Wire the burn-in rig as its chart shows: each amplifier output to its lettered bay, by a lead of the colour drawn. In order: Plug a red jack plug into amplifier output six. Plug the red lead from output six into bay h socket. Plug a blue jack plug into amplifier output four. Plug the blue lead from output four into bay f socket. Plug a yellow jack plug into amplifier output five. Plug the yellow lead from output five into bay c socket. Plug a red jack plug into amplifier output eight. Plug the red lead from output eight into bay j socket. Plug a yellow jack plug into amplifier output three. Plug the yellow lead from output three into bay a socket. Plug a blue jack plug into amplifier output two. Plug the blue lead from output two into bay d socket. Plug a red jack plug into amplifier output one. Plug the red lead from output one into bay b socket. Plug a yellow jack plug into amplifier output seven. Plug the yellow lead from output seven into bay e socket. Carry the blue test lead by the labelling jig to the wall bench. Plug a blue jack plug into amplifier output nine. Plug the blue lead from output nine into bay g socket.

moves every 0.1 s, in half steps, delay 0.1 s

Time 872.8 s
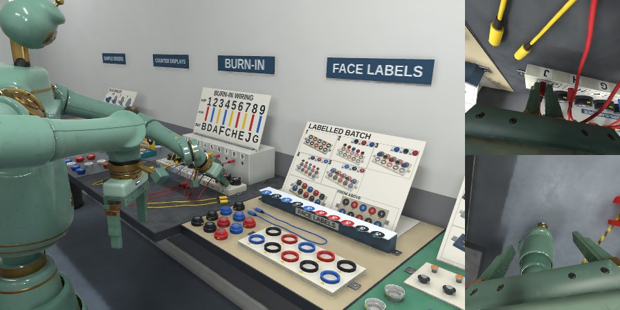C516 R448592430499600501480500402110e414527367 L496620580553570548434499575010e408560590

L497496497500500500510
hold
hold
hold
L498498501
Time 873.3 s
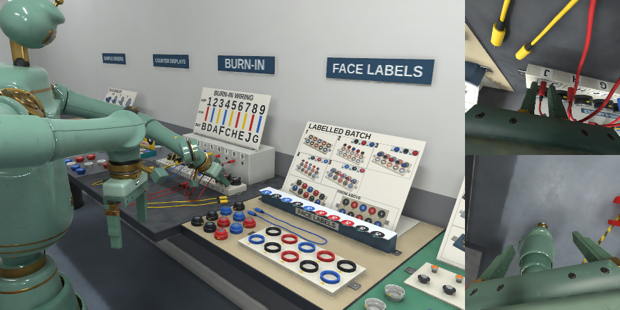C516 R448592430499600501480500402110e414527367 L496620580553570548434499575020e408560590

L489486494
L480468483496496498500
L475446480487484491500e496482520
L474428483477470483479e494480524
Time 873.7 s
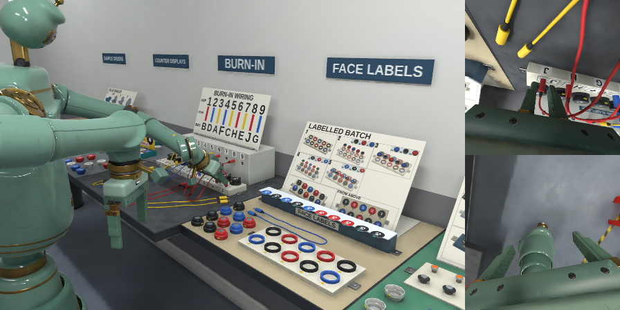C516 R448592430499600501480501402110e414527367 L493615577553571547432502573020e407558593

L467422502464452473500e485484532
L458426525454438466500
L440450550449430462500
L420480569448428461500
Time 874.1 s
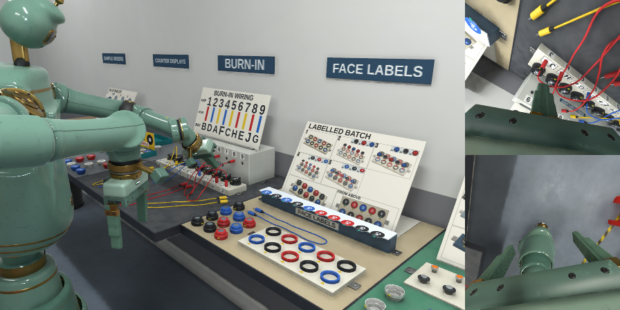C516 R448592430499600501480501402110e414526367 L485599579552572546415537537000e400556603

L409496579449426462500
L405500580449426462500
L404502578450424464500
L404502578450424464500
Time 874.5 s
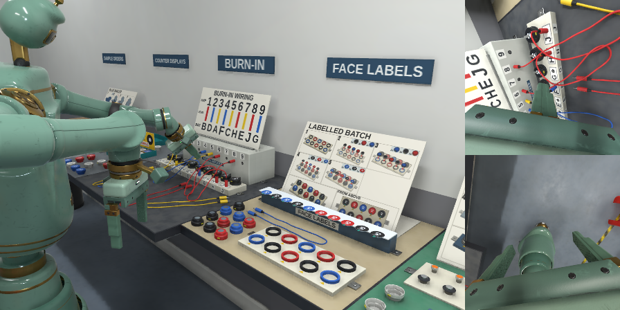C516 R448592430499600501480501402110e414526367 L462597598548576544433564463000e379560618

L405502580452424462500
L405502580452422462500e388480544
L404502578453422464500e388462539
L404502578454422466500e387454529
